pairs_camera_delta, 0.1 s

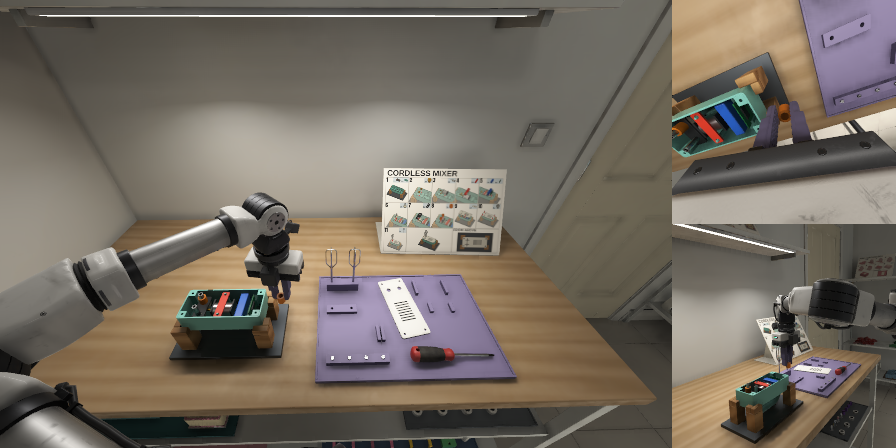R -128 161 593, 0 80 60, 99 7 -10, 18. Base. Camera 637, 0 -80 -60

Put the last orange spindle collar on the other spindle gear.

position x=-64 y=-8 z=-13 rotation rx=-0.5 ry=+3.6 rz=+2.7 grip=-18
